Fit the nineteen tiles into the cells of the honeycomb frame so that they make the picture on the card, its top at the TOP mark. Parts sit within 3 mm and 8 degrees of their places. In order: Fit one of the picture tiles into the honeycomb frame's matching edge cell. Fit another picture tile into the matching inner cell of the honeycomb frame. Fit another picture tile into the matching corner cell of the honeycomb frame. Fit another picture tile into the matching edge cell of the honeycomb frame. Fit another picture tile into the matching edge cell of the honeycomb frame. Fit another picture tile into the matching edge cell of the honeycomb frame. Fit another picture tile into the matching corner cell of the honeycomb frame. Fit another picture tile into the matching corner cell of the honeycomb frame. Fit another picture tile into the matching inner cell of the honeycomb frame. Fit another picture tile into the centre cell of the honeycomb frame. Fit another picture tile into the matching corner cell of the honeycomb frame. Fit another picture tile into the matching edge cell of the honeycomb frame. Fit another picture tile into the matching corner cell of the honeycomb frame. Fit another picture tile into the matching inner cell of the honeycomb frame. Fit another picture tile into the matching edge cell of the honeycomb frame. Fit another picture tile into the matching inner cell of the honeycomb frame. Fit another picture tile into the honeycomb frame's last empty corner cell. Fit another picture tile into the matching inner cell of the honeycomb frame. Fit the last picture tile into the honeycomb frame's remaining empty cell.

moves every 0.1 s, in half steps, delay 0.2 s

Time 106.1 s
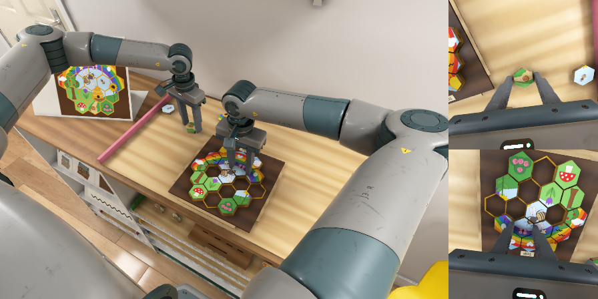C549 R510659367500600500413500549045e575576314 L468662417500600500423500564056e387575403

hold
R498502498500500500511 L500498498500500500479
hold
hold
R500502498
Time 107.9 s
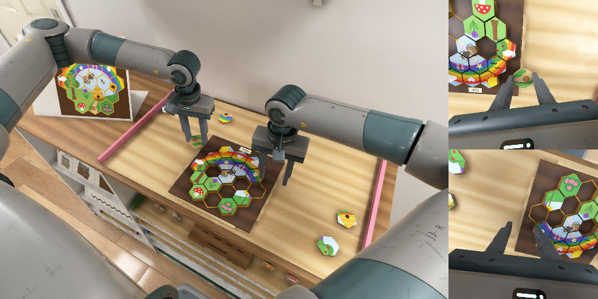C549 R539653350500600500406500535056e596571284 L477653386500600501402500520045e397572403

R627500420498480498500e541498372 L537502357498434500500
R624504422498480498500e532498378 L536504358498434500500
R615508428500482498500 L533508372498440500500
R598512438500486500500 L527512389500448500500
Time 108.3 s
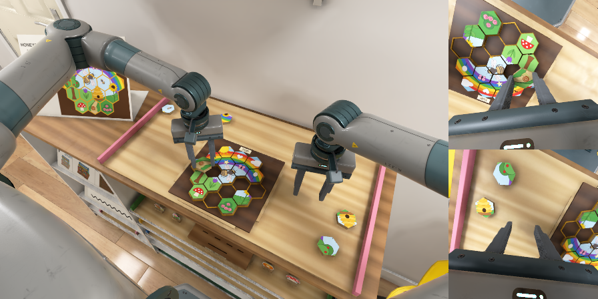C549 R558653338500600500403500525056e602570267 L483653365500600500401500485045e408573403

R572514453500490500500 L520514419500460500500
R548512470498492498500 L513512443498474500500
R524506485 L505508470498486498500
hold
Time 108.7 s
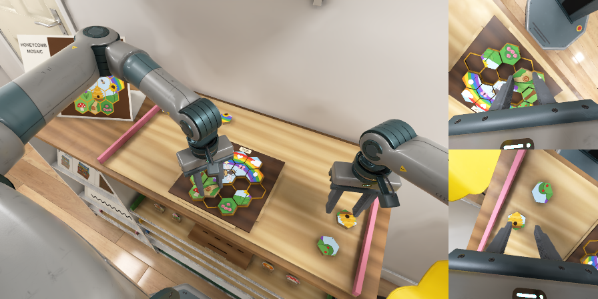C549 R577656326499600501401499516056e606571247 L489656344499600501412500453045e426577398

hold
R498498498
hold
hold
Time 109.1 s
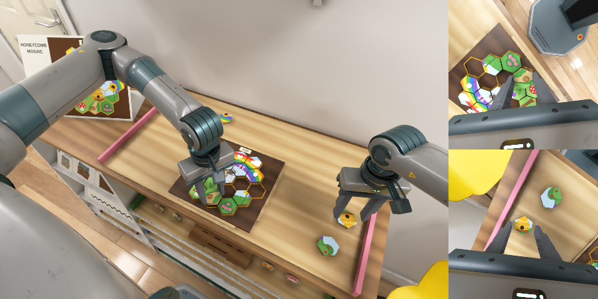C549 R579656325500600500401500514056e606571247 L489656342500600500414500449045e427578398

L498498500
hold
R494496501 L495498503
R493496503
hold
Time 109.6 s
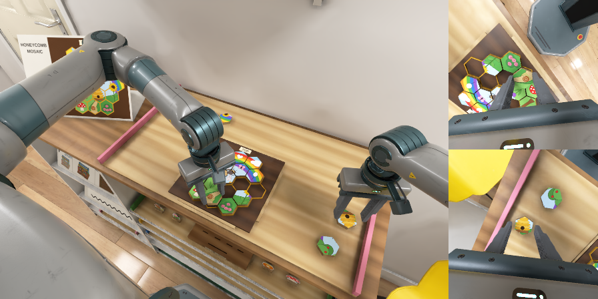C549 R579657325501600500401501514056e606571247 L489656342500600500414500449045e427578398

hold
hold
hold
R498506498 L498506498
